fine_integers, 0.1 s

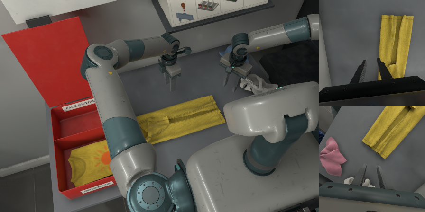R 557 -254 126, 0 1 -100, 86 51 0, 41. L 655 6 127, -1 0 -100, -99 -17 1, 40. Base. Camera -85 230 1126, 54 -12 -83, -30 -95 -6
55688,-25448,12649,-15569,-27209,-80,4064,65466,608,12713,23993,-20183,-196,4025,0,0,0

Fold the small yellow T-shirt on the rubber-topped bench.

55158,-25139,13108,-15589,-27265,-73,4064,64966,960,13129,24001,-20187,-103,4025,401,-328,10
